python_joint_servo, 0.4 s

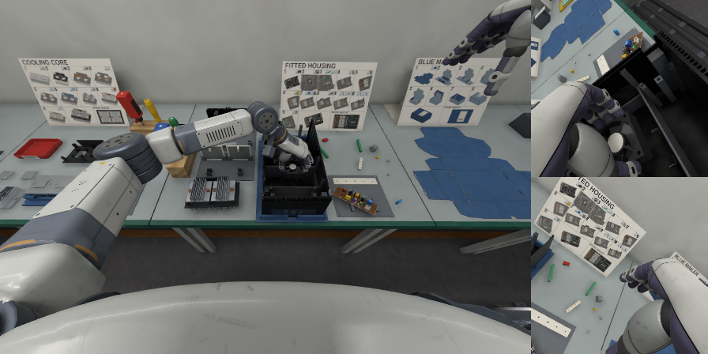R joints 0 119 21 106 -72 65 -154, 487 -391 451, 0 0 -100, 100 0 0, 96, tips 15 -12 123, 21 106 124, 4 106 125, -13 107 122, -28 104 102. L joints 72 16 -81 84 90 -59 -28, 508 -95 125, -2 0 -100, 2 100 0, 54, tips 15 -12 124, 21 -81 125, 5 -82 126, -12 -82 122, -27 -77 109. Torso joints 679. Base. Head 0 54. Camera 123 0 615, 58 0 -81, 0 -100 0
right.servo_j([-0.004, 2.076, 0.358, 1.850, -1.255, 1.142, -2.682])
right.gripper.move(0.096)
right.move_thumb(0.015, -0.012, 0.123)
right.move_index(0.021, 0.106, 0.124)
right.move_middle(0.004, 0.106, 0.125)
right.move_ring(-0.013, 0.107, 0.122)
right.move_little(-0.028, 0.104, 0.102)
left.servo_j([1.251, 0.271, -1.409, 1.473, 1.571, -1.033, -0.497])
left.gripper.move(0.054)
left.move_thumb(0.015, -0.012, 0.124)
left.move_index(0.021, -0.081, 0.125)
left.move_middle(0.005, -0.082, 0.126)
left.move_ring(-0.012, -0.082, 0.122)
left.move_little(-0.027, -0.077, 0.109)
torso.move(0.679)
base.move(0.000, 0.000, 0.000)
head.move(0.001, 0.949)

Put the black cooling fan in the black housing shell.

left.servo_j([1.238, 0.270, -1.414, 1.466, 1.561, -1.021, -0.505])
left.gripper.move(0.040)
left.move_thumb(0.015, -0.042, 0.118)
left.move_index(0.021, -0.064, 0.123)
left.move_middle(0.004, -0.072, 0.123)
left.move_ring(-0.012, -0.077, 0.121)
left.move_little(-0.027, -0.078, 0.109)
head.move(0.001, 0.948)
